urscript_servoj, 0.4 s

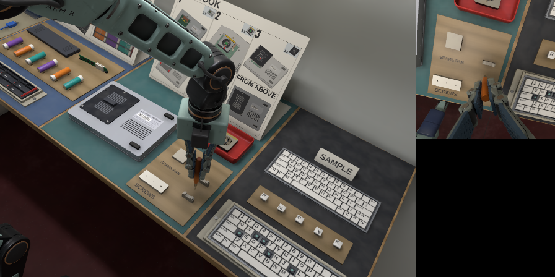R joints 56 43 26 95 -25 48 -49, 450 -323 92, 0 0 -100, 49 -87 0, 11. Torso joints 371. Base. Camera 21 -596 739, 59 35 -73, 59 -80 9
servoj([0.9852, 0.7552, 0.4625, 1.6574, -0.4315, 0.8336, -0.8539])
rq_move(234)
set_torso([0.371])
set_base([0.000, 0.000, 0.0000])

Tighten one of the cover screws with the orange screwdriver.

servoj([0.9787, 0.6569, 0.4833, 1.6862, -0.3805, 0.8916, -0.8170])
rq_move(244)
set_base([0.000, 0.000, 0.0001])
